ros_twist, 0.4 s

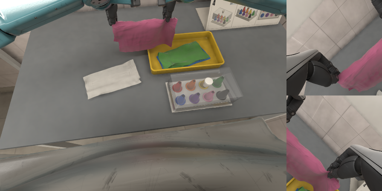R 562 -162 210, 10 1 -99, 99 5 10, 0, tips 13 41 126, 22 49 125, 4 50 127. L 567 29 209, 10 0 -100, -100 0 -10, 0, tips 13 -43 124, 21 -49 125, 4 -44 124. Base. Head -9 66. Camera 118 -9 547, 40 -6 -91, -15 -99 0

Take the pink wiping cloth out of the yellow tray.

right_twist: {linear: {x: 0.000, y: 0.000, z: 0.000}, angular: {x: 0.00, y: 0.00, z: 0.00}}
right_gripper: {position: 0.000}
right_thumb: {thumb_x: 0.000, thumb_y: 0.000, thumb_z: 0.000}
right_index: {index_x: 0.000, index_y: 0.000, index_z: 0.000}
right_middle: {middle_x: 0.000, middle_y: 0.000, middle_z: 0.000}
left_twist: {linear: {x: 0.000, y: 0.000, z: 0.000}, angular: {x: 0.00, y: 0.00, z: 0.00}}
left_gripper: {position: 0.000}
left_thumb: {thumb_x: 0.000, thumb_y: 0.000, thumb_z: 0.000}
left_index: {index_x: 0.000, index_y: 0.000, index_z: 0.000}
left_middle: {middle_x: 0.000, middle_y: 0.000, middle_z: 0.000}
cmd_vel: {linear: {x: 0.000, y: 0.255}, angular: {z: -0.007}}
head: {pan: 0.00, tilt: 0.00}
